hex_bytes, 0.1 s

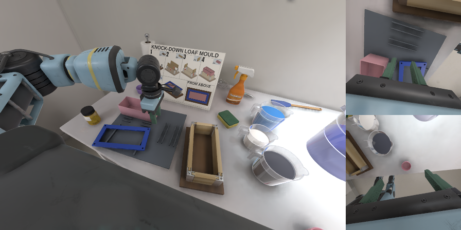R 416 198 29, 0 100 0, 94 0 -34, 110. L -70 386 352, 1 100 -1, -25 0 -97, 38. Base. Head 20 47. Camera 510, 0 73 69, 100 0 0

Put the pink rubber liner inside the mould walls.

8008008008008008000007137577FE809802819A2D800800800800800
